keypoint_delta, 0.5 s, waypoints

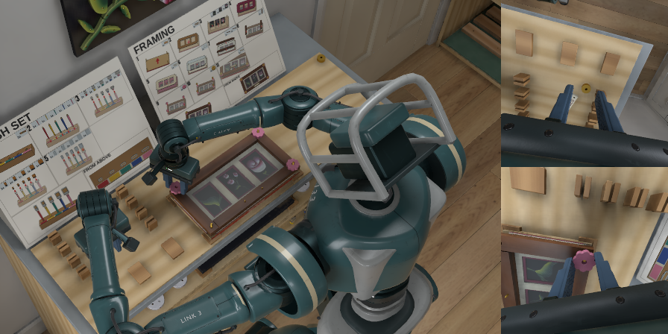R -134 1515 945, -1 100 0, -90 -1 43, 31. L -270 1458 732, 0 100 1, -74 0 -67, 35. Base. Camera 1588, 3 83 55, 100 -3 0

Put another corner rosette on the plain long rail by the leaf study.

R499510500491500505513500495 L500500500499500501500500501 B500500500
